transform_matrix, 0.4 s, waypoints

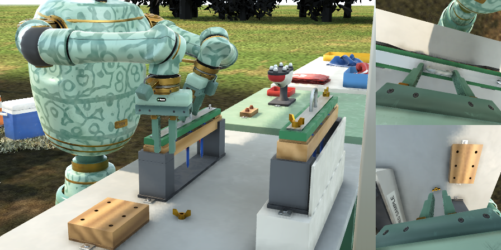R 611 -349 187, 0 1 -100, -90 -43 0, 20. L 448 -35 180, -35 -8 -93, -20 98 -1, 70. Base. Camera 1234 -1134 486, -57 79 -24, 81 58 0
right matrix: 0.429 -0.903 -0.005 0.611 -0.903 -0.429 0.012 -0.349 -0.013 -0.001 -1.000 0.187; gripper: 0.020
left matrix: -0.915 -0.196 -0.353 0.448 -0.181 0.981 -0.077 -0.035 0.361 -0.006 -0.933 0.180; gripper: 0.070
base: 0.000 0.000 0.000

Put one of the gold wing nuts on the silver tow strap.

right matrix: 0.429 -0.903 -0.005 0.611 -0.903 -0.429 0.012 -0.343 -0.013 -0.001 -1.000 0.178; gripper: 0.023
left matrix: -0.912 -0.209 -0.353 0.449 -0.195 0.978 -0.076 -0.035 0.361 0.000 -0.933 0.194
